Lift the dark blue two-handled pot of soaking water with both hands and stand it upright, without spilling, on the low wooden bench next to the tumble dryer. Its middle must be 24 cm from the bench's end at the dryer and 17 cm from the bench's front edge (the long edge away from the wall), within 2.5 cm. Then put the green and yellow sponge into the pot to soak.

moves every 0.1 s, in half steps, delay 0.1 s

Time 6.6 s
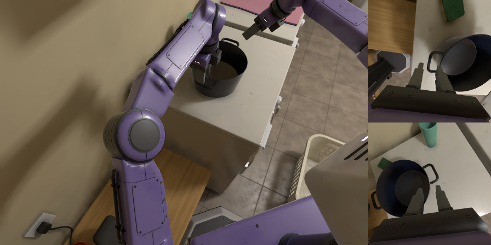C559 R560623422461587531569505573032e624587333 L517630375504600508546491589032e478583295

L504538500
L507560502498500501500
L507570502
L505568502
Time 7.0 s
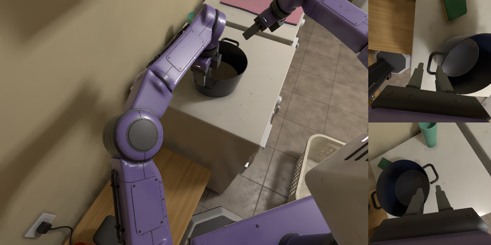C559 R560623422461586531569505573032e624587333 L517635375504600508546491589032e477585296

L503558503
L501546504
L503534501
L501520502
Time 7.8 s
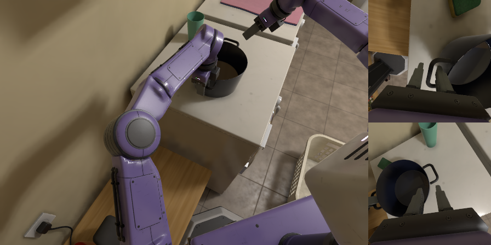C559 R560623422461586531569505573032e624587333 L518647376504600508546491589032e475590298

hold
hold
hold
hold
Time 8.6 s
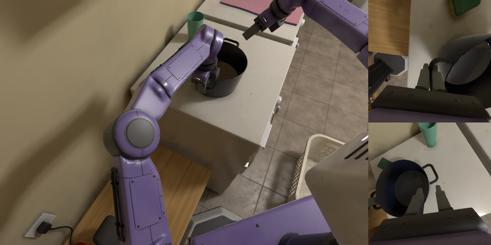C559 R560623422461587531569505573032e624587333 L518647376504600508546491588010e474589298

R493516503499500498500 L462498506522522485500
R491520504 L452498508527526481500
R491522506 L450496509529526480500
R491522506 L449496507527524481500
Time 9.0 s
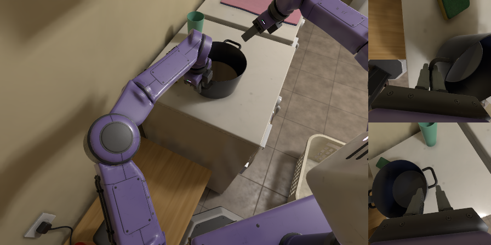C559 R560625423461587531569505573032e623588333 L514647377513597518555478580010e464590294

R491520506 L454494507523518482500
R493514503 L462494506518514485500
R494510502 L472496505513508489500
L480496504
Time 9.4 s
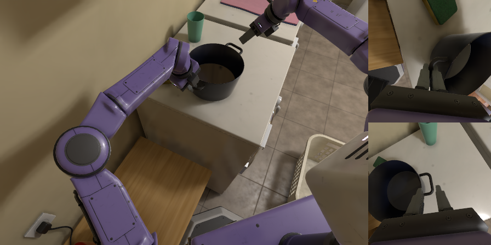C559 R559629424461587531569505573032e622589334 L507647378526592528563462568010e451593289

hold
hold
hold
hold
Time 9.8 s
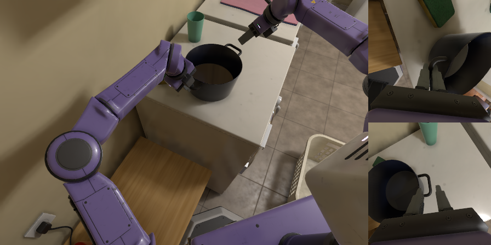C559 R558629424461587531569504573032e622589335 L505647378529591530563458565010e448595288

R496512501498502501500
R491526504496502501500
R484548508496504501500
R477560513497504503500
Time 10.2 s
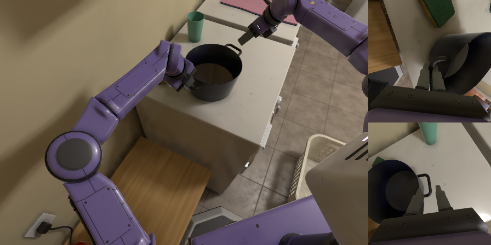C559 R558631424461587531569505572032e622590335 L505647378529591530563458565010e448595288

R476564516
R476556516
R480546514
R484538513500500500500
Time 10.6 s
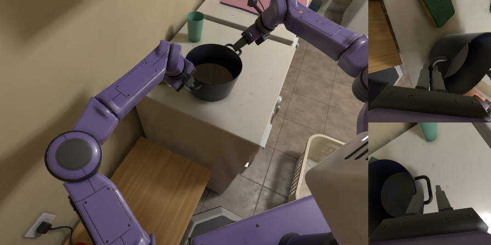C559 R555640426461587530570507571032e619594338 L505647378529591530563458565010e448595288

R488524509
hold
hold
R499500498500500500468
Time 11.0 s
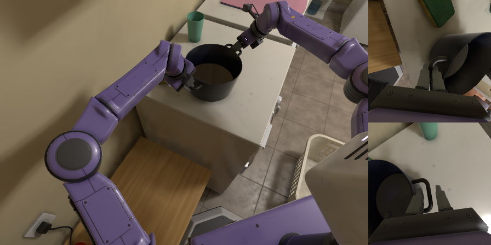C559 R552646428461587530570507571032e616597339 L505647378529591530563458565010e448595288

R499500498
hold
hold
hold
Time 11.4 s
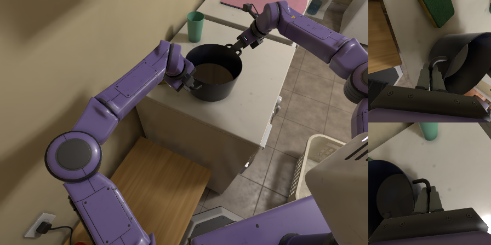C559 R552645428461587530570507571010e617597339 L505647378529591530563458565010e448595288

hold
R500502500 L496494500
R500492500 L497486499
R500480500 L497474499
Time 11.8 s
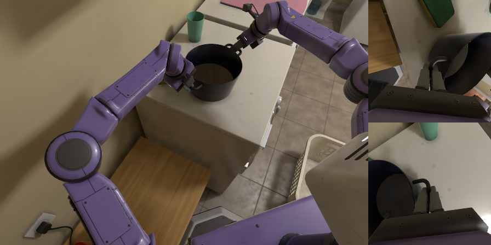C559 R552645428461587530570507571010e617597339 L505647378529591530563458565010e448595288

R500462500 L497456499
R500444500 L497442499
R501436497 L499438496
R504440494 L498440494
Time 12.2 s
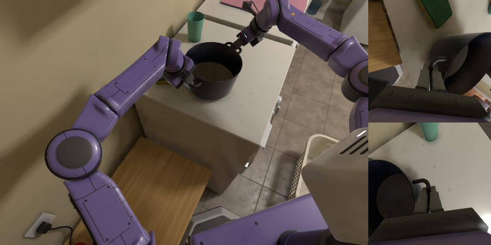C559 R552642429460587528570508571010e615596339 L505643379529591529563459566010e449593288

R502458495 L499458496
R503476497 L497474497502498499500
hold
hold
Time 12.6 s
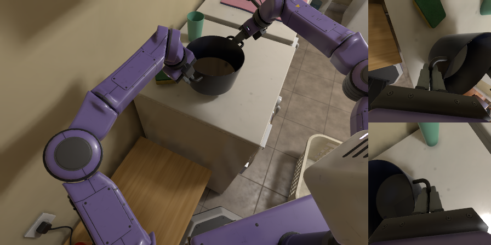C559 R552636428460587529570508571010e614594338 L505637378529591530563459565010e450591287

hold
hold
Re504506505
Re510520509 L499492496
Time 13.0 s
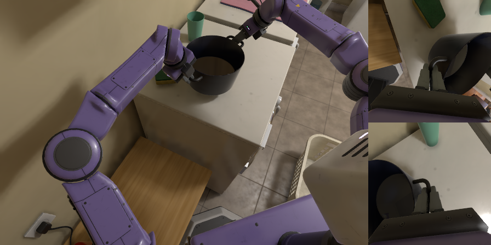C559 R552636428460587529570508571010e614594338 L505637378529591530563458565010e450591287

Re513532512
Re514540514
Re511540513
Re511540511
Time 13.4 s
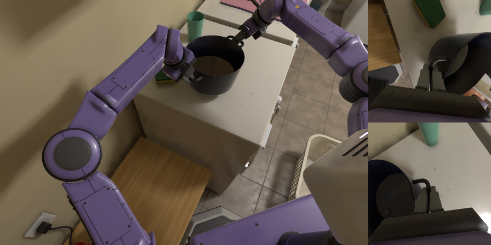C559 R552636428461587529570508571010e615598340 L505637379529591530563458565010e450590287

Re507544512
Re503540512
R499490492e507536506 L496490491
R495488481501502502500e517520500 L488488481502500499500
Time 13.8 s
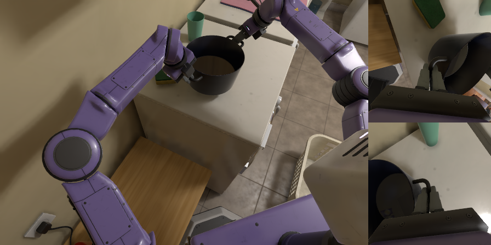C559 R552636428461588529570507571010e616605342 L505637379529591530563458565010e450590287

R486484465501504502500e526506496 L477484468
R478480444501506502500 L465482454502504499500
R471478425501508502500 L454480438500506500500
R464478407501510502500 L442480424500508500500
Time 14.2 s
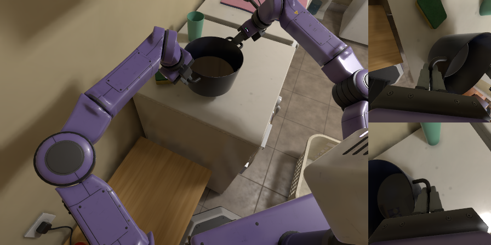C559 R550635425462587530571507570010e619607342 L502636376529591530564458564010e447590284

R457480390501514502500 L432480413498512501500
R453482374501516502500 L423482403498514501500
R451484364500518500500 L418486399498518501500
R452490360500520500500 L417492397498518501500
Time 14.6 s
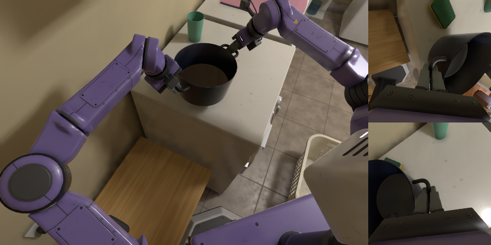C559 R543633409464587533576507565010e627606340 L492633364531591528569458559010e436590273

R453496357501522502500 L418498401498520501500
R455502359501522502500 L419504403498522501500
R457508358501524502500 L420508407498522501500
R458514360501524502500 L424514410498522501500
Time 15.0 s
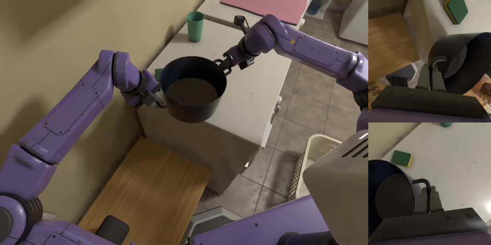C559 R535633387468587537583507555010e630604338 L479634348534591524575458551010e426593258

R458522360501524502500 L425520411498522501500
R459528362501524502500e461490509 L428528414498522501500
R459534363500524500500e447490512 L429534418496522501500
R460542365498524501500e436490512 L432542419496522501500
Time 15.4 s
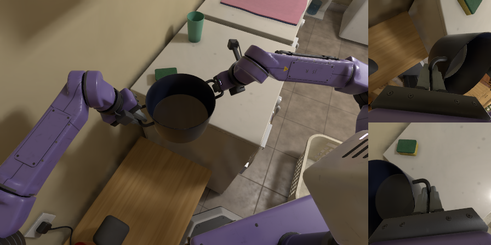C559 R528636365473587541590507543010e626601338 L467637334537591520582458540010e420600244

R459550368500524500500 L435548422496522501500
R460558372500522500500 L439556425498520501500
R462566375500522500500 L442564428498520501500
R465576378500522500500 L445572431498518501500
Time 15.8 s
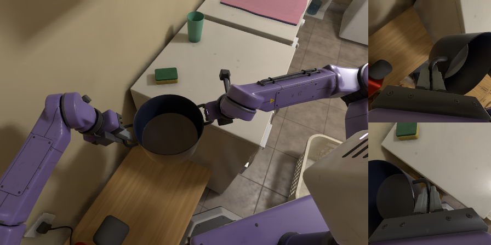C559 R521644344479587544595507531010e614599340 L456646322538591514587459529010e417608233

R467586384500520500500 L449582434498518501500
R469594392500518500500 L454590438498516501500
R471604400500516500500 L458598441498514501500
R475612409500514500500 L464608446498512501500
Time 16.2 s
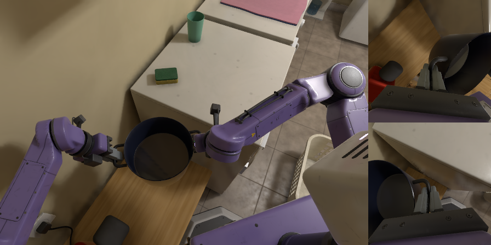C559 R514657326484587546598508520010e597601341 L448659311539591509590459519010e417618223

R478620421500510500500 L469616448498508501500
R480628433 L472622451
R483634445 L478628455
R489638455 L482632460
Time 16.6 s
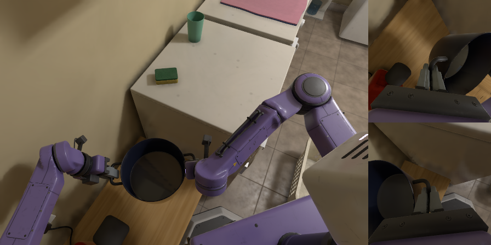C559 R509677314486587547599508514010e581610339 L442678303540591507591460513010e419626215

R492642462 L488636468
R497642471e462596480 L492636475
R499642477 L495634481
R502636484 L497628486
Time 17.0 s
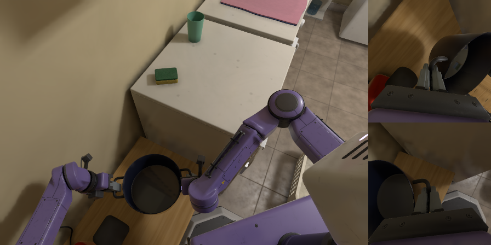C559 R507699308486587547599509513010e572623336 L440701297540591507591459513010e420628212

R504624488 L499618492
R505606491 L500602496
R506588493 L499584498
R505566496 L500562500
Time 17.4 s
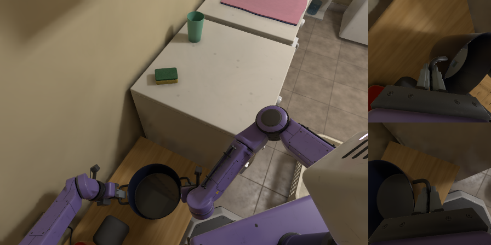C559 R507721306486587547599508513010e570638333 L439722295540591507590459513010e417624222

R505550496 L498546501
R505536496 L499534503
R505526496 L499524503
R506514498
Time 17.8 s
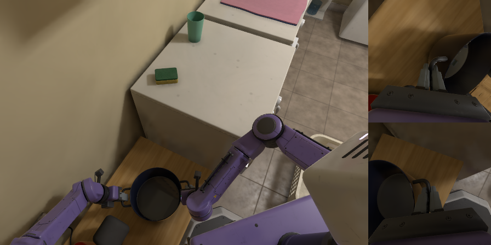C559 R507731306486587547599509513010e570645330 L439733295540591507591460513010e416623232

hold
hold
hold
R504506500501500497522 L501502502498498501522
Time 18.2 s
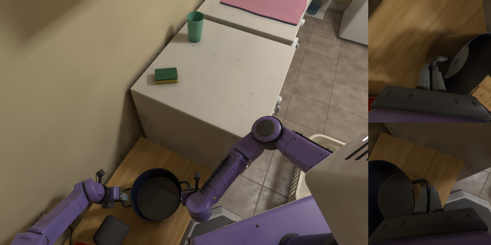C559 R507733306486587547599508513010e569646330 L439734295540592507591460512010e416623234

hold
hold
R502502499500500500500
R503496497 L499496498
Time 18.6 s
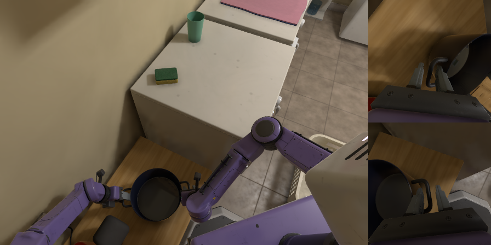C559 R507734306487587548599507513032e569646329 L439735296539592506591460513032e416623234

R505482490 L492482497
R505462481 L486464497
R505440470 L478442498
R505418464 L473422502
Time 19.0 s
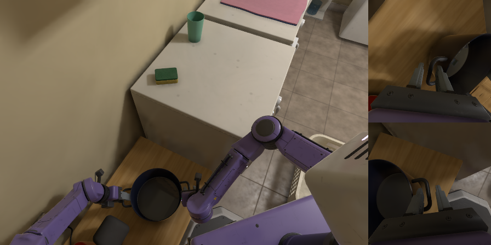C559 R508732305487587548599508513032e569645330 L439733295539592506591460514032e416623232

R500392468 L473400513501498502500
R495374481500498500500 L480384527504494505500
R489362498503494501500 L490378545507488512500
R484358519504490500500 L500376560512482521500
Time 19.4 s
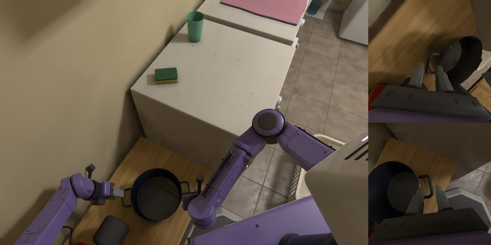C559 R508719300487587547599508513032e567636331 L434721296539592507591461514032e417624221

R480360538507482502500 L505376569517476526500
R479364556508476503500 L506378571520474529500
R478368571510470505500 L503382568521472531500
R478372582513466506500 L499384563521472531500
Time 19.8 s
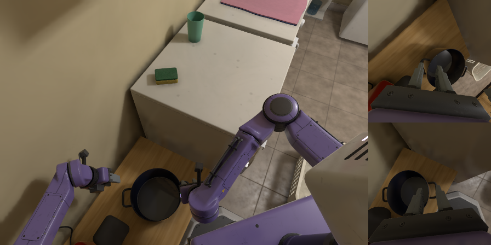C559 R505694304482586548597509522032e571622335 L434699307525595519593471522032e419627215

R482378591513464506500 L494386556521470532500
R484384596514462508500 L490384551521470532500
R484390603516460507500 L485380544521470532500
R487396608516456507500 L477376539521472531500
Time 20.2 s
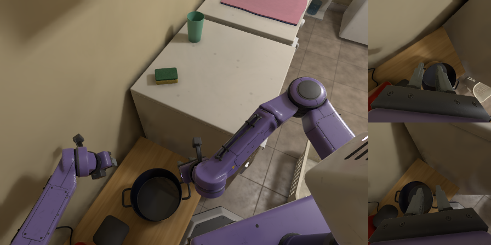C559 R501674317469582549591510541032e584611340 L433680316504595532593485535032e419625216

R489402614516456509500 L469372529521472531500
R492408617516454509500 L460376518519474527500
R495412620516454509500 L457388506516478524500
R498418621516454509500 L455408496511484517500
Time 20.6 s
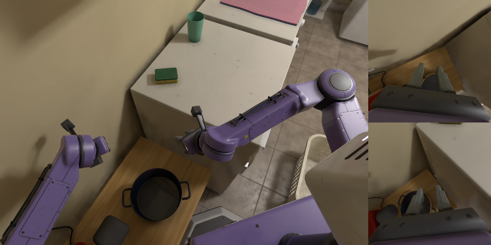C559 R499658335454576546578509562032e601608343 L429660322482589541588495548032e418622218

R499424625516454509500 L461432487507490512500
R501430629516454509540 L467454487505492507500
R504436632516454509540 L481476490502496506500
R508444635516456509540
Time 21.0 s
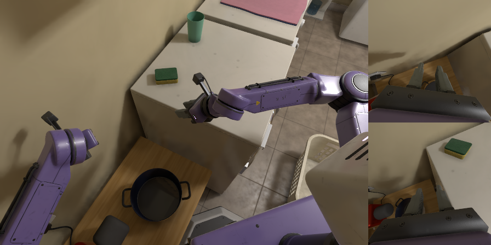C559 R499645355440570539559506581049e615610343 L422647320472585544584500554032e418622217

R513454637516458509520 L497498499
R516466640516460507500 L500500500500500500500
R519478641514464508500
R522496638514466508500
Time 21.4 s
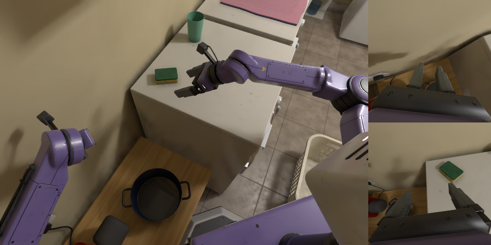C559 R500637377429565528537500593092e620613343 L421646320470585544584501555032e418622217

R524522632511470506500
R523546618510474505500
R515568589508480503500 L500500500
R504578561
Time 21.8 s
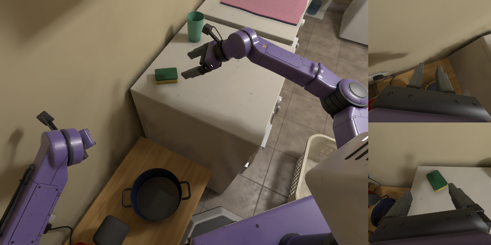C559 R503639398423561519521496598092e616619344 L421646320471585544584500555032e418622217

R492572533
R485554517503498501500
R488532507
R492514501
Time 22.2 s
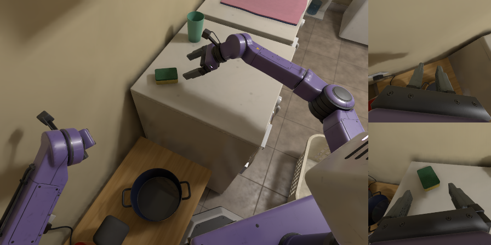C559 R503650406421560516515494599092e611625344 L421646320471585544584500555032e418622217

hold
hold
R488510503
R474520506
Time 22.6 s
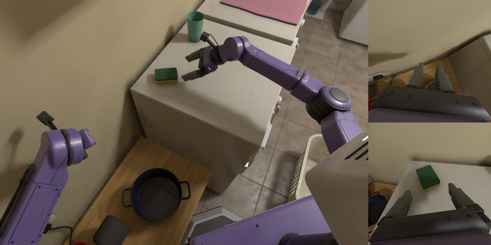C559 R502652407421559516515494599092e610626344 L421646320471585544584500555032e418622217

R455534511
R439544513
R437546514
R442542512
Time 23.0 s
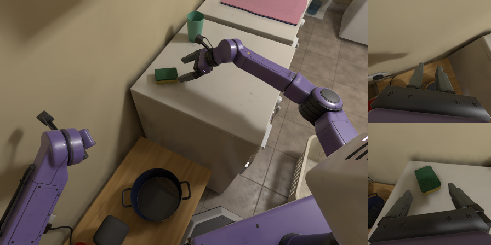C559 R496656408421560516515494599092e603628344 L421646320471585544584500555032e418622217

R452536510
R462528508
R476518505
hold
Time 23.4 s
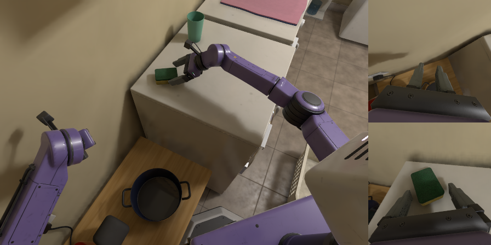C559 R488663410421560516515494599092e591630342 L421646320471585544584500555032e418622217

hold
R500500500503500501465
R500500500
R500500500500500500500
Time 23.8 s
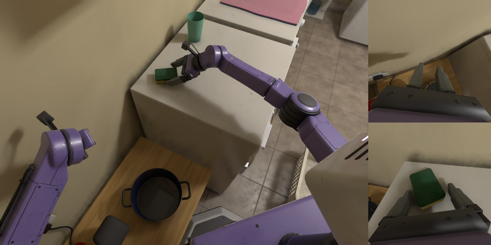C559 R486664410421559516515493599074e589631342 L421646320471585544584500555032e418622217

hold
R500498500
R501486502
R501472502
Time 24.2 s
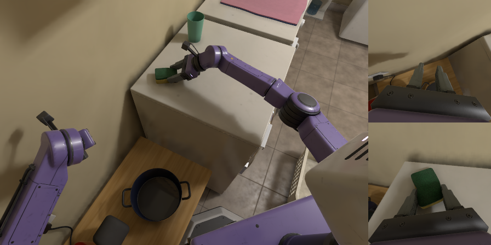C559 R486664410421559516515493599057e589631342 L421646320471585544584500555032e418622217

R500454500
R500442500
R500442500
R500448500
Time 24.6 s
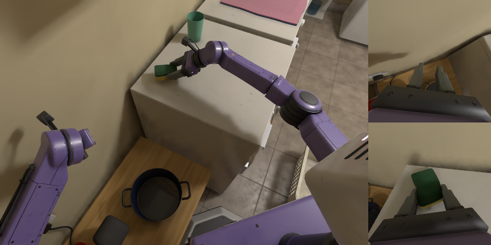C559 R486658410421559516515493599057e589628342 L421646320471585544584500555032e418622217

R500468500
R500482500
hold
hold
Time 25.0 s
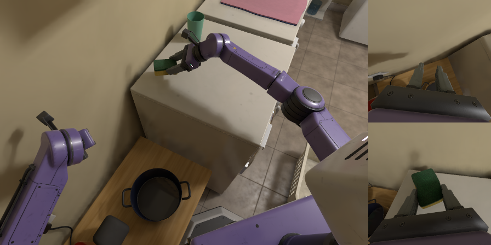C559 R486651410421559516515493599057e589624342 L421646320471585544584500555032e418622217

hold
R498486494
R494474485499498498500
R489466461500498496500
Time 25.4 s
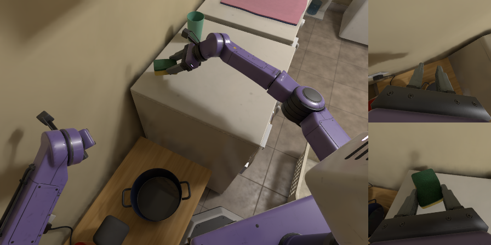C559 R486651410421559516515493599057e589624342 L421646320471585544584500555032e418622217

R483472436500496494500
R478486405501494491500
R476504383497494488500
R474520368497492486500
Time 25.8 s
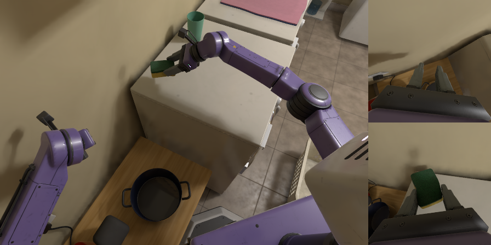C559 R484647404422561515514493599057e593621343 L421646320471585544584500555032e418622217

R476532361496492484500
R478540361497490482500
R480546362496488480500
R481552364496488480500
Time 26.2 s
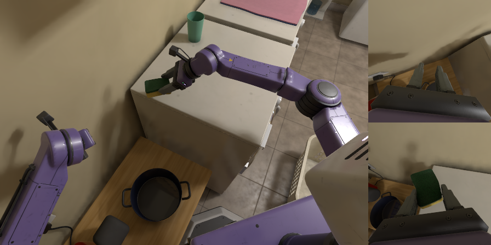C559 R480650380427568511509493599057e598619344 L421646320471585544584500555032e418622217

R484556365496488480500
R484560367496488480500
R485564368496488478500
R486568370496488478500
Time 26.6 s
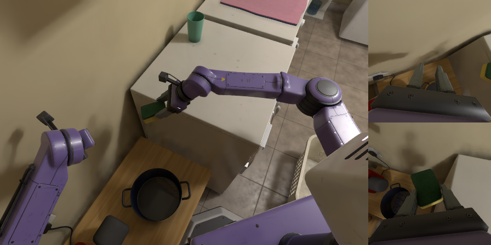C559 R477659358435576505501494600057e596616343 L421646320471585544584500555032e418622217

R488570371498488479500
R490574375498488479500e451508489
R491578377496490480500e446516487
R492584381496490480500
